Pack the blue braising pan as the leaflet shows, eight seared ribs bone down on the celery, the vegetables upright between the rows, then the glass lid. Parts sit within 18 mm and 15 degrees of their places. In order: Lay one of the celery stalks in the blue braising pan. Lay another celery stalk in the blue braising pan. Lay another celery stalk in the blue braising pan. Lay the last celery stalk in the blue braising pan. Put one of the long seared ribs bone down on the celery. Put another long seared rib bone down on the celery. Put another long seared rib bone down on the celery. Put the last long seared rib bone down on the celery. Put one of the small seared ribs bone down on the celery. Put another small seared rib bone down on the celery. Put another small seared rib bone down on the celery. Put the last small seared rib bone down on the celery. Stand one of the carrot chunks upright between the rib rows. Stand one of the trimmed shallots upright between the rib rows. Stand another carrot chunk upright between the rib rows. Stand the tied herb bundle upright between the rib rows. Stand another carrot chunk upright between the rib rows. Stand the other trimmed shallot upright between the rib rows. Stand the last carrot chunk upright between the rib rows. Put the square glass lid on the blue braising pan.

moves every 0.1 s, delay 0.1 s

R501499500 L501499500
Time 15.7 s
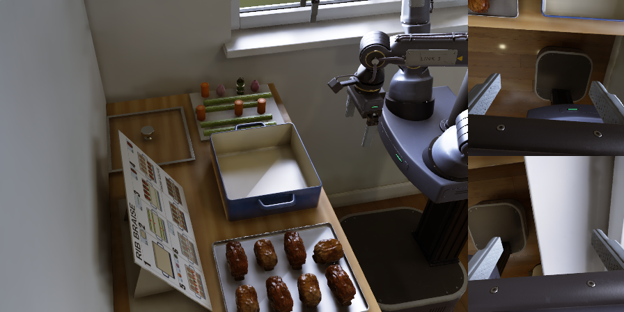C543 R567702652500600500483500598110e642634632 L580702494500600500483500599110e656633477

B503502500
B511508501
B521516502
B531524503
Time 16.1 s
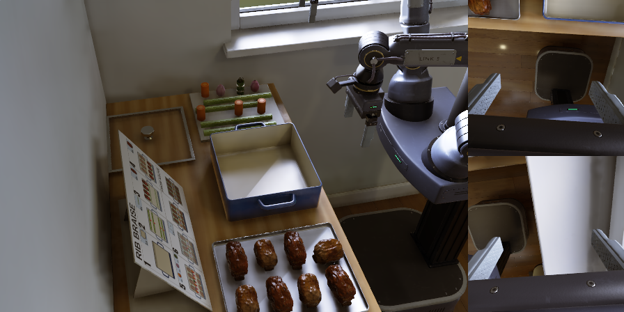C543 R563702649500600500483500598110e638634628 L577702491500600500483500599110e652633473

B539530504
B545534505
R500500499 B548537506
B552540506
